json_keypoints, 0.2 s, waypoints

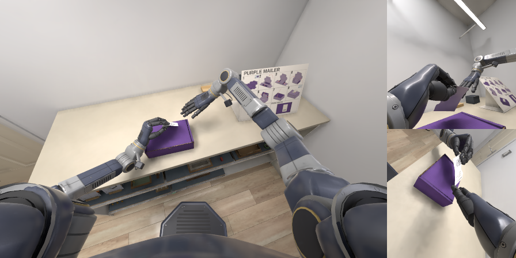R 597 -44 122, 14 -1 -99, -20 98 -3, 29, tips 56 104 74, 26 143 97, 4 154 102, -18 144 97, -39 121 88. L 474 125 176, 55 -80 -23, -47 -7 -88, 0, tips 15 -43 124, 21 -53 125, 4 -53 126, -12 -49 120, -27 -49 109. Base. Head 0 54. Camera 107 1 651, 59 0 -81, 0 -100 0
{"right": {"points": [580.5, -42.8, 241.2, 601.8, -67.9, 123.1, 591.9, -19.5, 121.4], "thumb": [55.8, 104.1, 74.2], "index": [26.5, 143.4, 96.7], "middle": [3.9, 153.6, 102.0], "ring": [-17.6, 144.4, 97.4], "little": [-39.4, 120.6, 88.2]}, "left": {"points": [408.4, 221.6, 203.8, 469.8, 124.7, 167.1, 479.2, 126.1, 184.7], "thumb": [14.9, -43.0, 123.9], "index": [20.6, -52.8, 125.2], "middle": [3.6, -52.7, 125.6], "ring": [-12.2, -48.8, 120.1], "little": [-27.0, -48.6, 109.3]}, "base": [0.0, 0.0, 0.000], "head": [0.000, 0.941]}

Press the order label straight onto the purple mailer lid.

{"right": {"points": [581.4, -21.1, 231.4, 603.1, -46.2, 113.4, 593.2, 2.5, 111.7], "thumb": [55.7, 104.2, 74.1], "index": [26.4, 143.5, 96.7], "middle": [3.9, 153.6, 102.1], "little": [-39.4, 122.6, 85.2]}, "left": {"points": [406.7, 221.8, 191.9, 470.2, 125.4, 157.8, 479.6, 127.4, 175.3], "thumb": [16.1, -59.2, 117.6], "index": [19.7, -38.4, 118.6], "middle": [4.4, -45.4, 121.8], "ring": [-12.1, -48.5, 120.0], "little": [-27.0, -48.5, 109.3]}, "base": [0.2, -0.2, 0.000], "head": [0.001, 0.939]}
